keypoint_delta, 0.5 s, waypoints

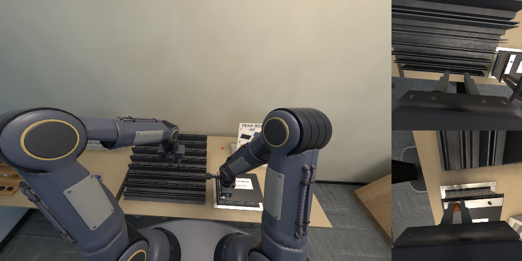R 141 711 266, 0 100 -1, 5 1 100, 17. L -106 568 345, 0 100 0, 100 0 -5, 36. Base. Camera 1593, 0 70 71, 100 0 0

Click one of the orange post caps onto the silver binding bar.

R500496500499499485501499515 L500500499500499500500499500 B500500500
